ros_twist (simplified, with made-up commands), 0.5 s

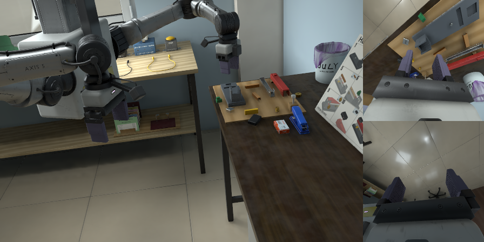R 380 -422 275, 0 0 -100, 0 -100 0, 94. L 504 265 158, 0 0 -100, 38 93 0, 47. Base. Camera 837 -1093 669, -34 82 -46, 94 32 -12

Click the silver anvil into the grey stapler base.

right_twist: {linear: {x: 0.000, y: 0.000, z: 0.000}, angular: {x: 0.00, y: 0.00, z: 0.00}}
right_gripper: {position: 0.094}
left_twist: {linear: {x: 0.015, y: -0.131, z: -0.101}, angular: {x: 0.00, y: 0.00, z: -0.39}}
left_gripper: {position: 0.032}
cmd_vel: {linear: {x: 0.000, y: 0.000}, angular: {z: 0.000}}
